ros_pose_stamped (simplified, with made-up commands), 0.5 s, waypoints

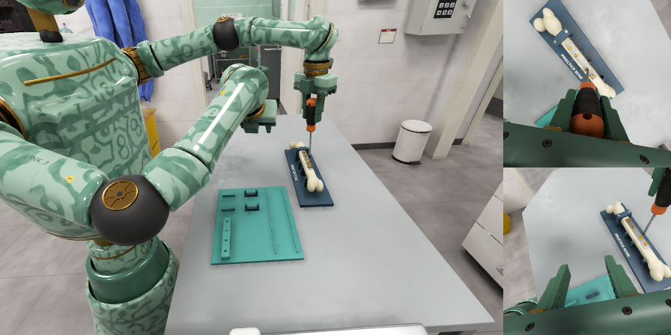R 478 119 1070, 1 71 -71, 100 -1 0, 50. L 626 217 1070, 2 1 -100, 76 -65 1, 33. Base. Camera 572 -495 1345, -15 82 -54, 99 16 -3
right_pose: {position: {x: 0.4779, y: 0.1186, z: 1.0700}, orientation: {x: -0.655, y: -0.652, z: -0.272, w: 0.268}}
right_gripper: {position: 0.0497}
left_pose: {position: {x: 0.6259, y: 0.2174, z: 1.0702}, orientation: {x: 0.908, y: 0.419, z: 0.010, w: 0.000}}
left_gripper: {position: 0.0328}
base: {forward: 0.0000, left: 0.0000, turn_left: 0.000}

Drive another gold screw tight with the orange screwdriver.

right_pose: {position: {x: 0.4769, y: 0.1191, z: 1.0705}, orientation: {x: -0.656, y: -0.653, z: -0.269, w: 0.267}}
left_pose: {position: {x: 0.6267, y: 0.2162, z: 1.0813}, orientation: {x: 0.824, y: 0.566, z: 0.012, w: 0.004}}
left_gripper: {position: 0.0001}
base: {forward: 0.0000, left: -0.0001, turn_left: 0.000}
